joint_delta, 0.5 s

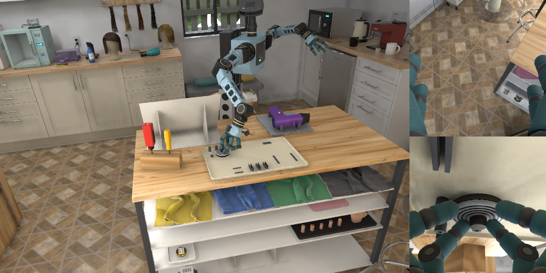R joints 95 97 -127 65 -109 65 -163, 199 -777 26, -30 -40 -87, 80 -60 0, 30, tips 19 -23 109, 19 23 109, -19 18 134, -19 -17 134. L joints 84 99 -67 139 -100 52 -60, 463 277 315, 75 -25 -61, -32 -95 0, 112, tips 19 66 131, 19 -66 131, -19 -66 131, -19 66 131. Torso joints 689. Base. Camera 764 -1975 793, -44 77 -46, 88 47 -6

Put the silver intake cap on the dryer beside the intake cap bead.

R464540617539463563476501t500500500i500500500m500492499r500507499 L500500500500499500501500t500500500r500500500 B500500500
